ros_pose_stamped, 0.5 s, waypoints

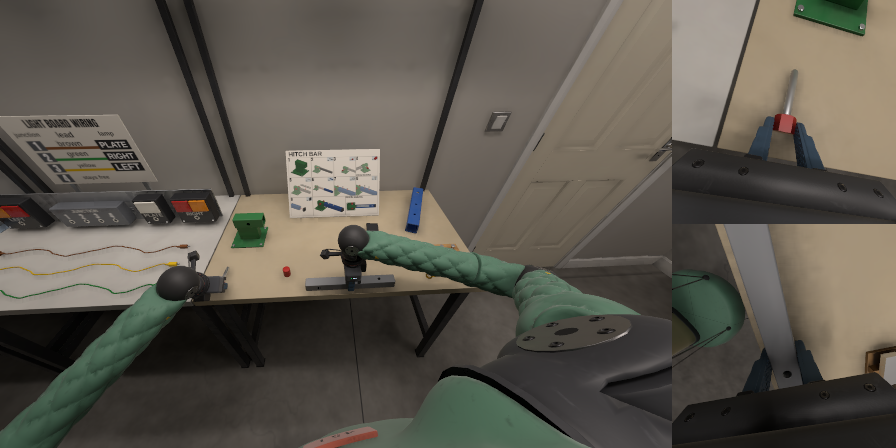R 528 -252 15, 0 -1 -100, 94 -34 0, 32. L 682 165 20, 49 -17 -85, -33 -94 0, 29. Camera 137 -33 677, 69 -29 -66, -39 -92 0
right_pose: {position: {x: 0.5275, y: -0.2521, z: 0.0154}, orientation: {x: 0.817, y: 0.577, z: -0.002, w: 0.002}}
right_gripper: {position: 0.0317}
left_pose: {position: {x: 0.6821, y: 0.1646, z: 0.0199}, orientation: {x: 0.949, y: -0.162, z: 0.265, w: 0.047}}
left_gripper: {position: 0.0288}

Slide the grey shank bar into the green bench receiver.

right_pose: {position: {x: 0.5538, y: -0.2492, z: 0.0582}, orientation: {x: 0.817, y: 0.577, z: -0.002, w: 0.001}}
right_gripper: {position: 0.0216}
left_pose: {position: {x: 0.7007, y: 0.1411, z: 0.0686}, orientation: {x: 0.945, y: -0.162, z: 0.279, w: 0.050}}
left_gripper: {position: 0.0188}
